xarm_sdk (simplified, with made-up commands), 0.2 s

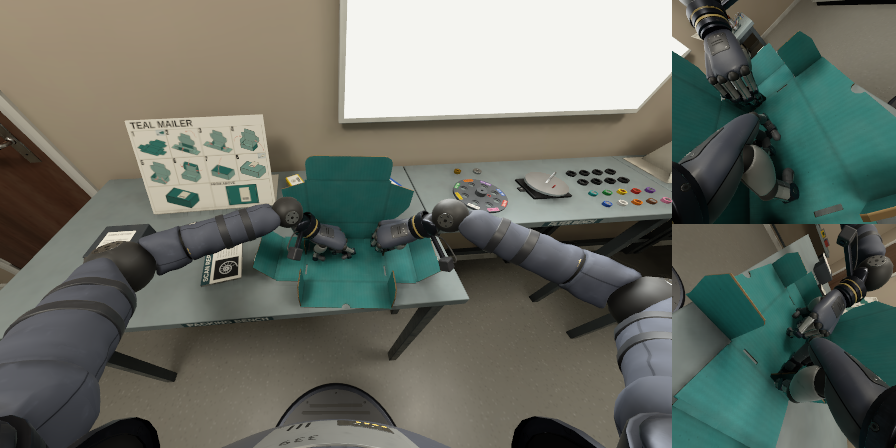R 510 -140 877, 33 2 -94, -5 100 0, 0, tips 13 41 124, 17 54 125, 5 52 125, -12 51 120, -29 50 110. L 492 9 849, 2 -1 -100, -7 100 -1, 29, tips 16 -16 107, 16 -78 107, 6 -43 74, -10 -40 66, -21 -39 60. Base. Head 0 48. Camera 122 3 1412, 67 0 -74, 0 -100 0
right.set_servo_cartesian([509.6, -139.8, 876.6, 180.0, 19.5, -177.4])
right.set_gripper_position(0)
right.move_thumb(13.5, 41.3, 123.8)
right.move_index(17.0, 53.7, 124.9)
right.move_middle(4.8, 52.4, 125.3)
right.move_ring(-11.7, 50.8, 120.4)
right.move_little(-28.5, 49.5, 109.5)
left.set_servo_cartesian([491.6, 8.6, 849.1, -179.6, 1.0, -176.1])
left.set_gripper_position(259)
left.move_thumb(15.7, -16.4, 106.8)
left.move_index(15.9, -77.8, 107.5)
left.move_middle(6.1, -43.4, 74.2)
left.move_ring(-9.7, -40.2, 66.0)
left.move_little(-21.4, -39.1, 59.6)
base.move(0.0, 0.0, 0.0)
head.move(-0.1, 47.9)

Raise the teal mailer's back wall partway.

right.set_servo_cartesian([513.3, -143.8, 869.4, 179.9, 18.1, -178.0])
right.move_thumb(13.5, 43.3, 122.8)
right.move_index(18.1, 52.7, 123.9)
right.move_middle(4.8, 51.4, 125.2)
right.move_ring(-11.7, 49.8, 120.4)
right.move_little(-27.5, 49.5, 109.5)
left.set_servo_cartesian([491.5, 8.4, 828.0, -179.9, -0.1, -176.3])
left.set_gripper_position(284)
left.move_thumb(14.7, -14.4, 107.8)
left.move_index(15.1, -81.4, 109.4)
left.move_middle(6.1, -43.5, 74.7)
left.move_ring(-9.7, -40.2, 66.1)
left.move_little(-21.1, -39.3, 59.6)
base.move(0.1, 0.0, 0.0)
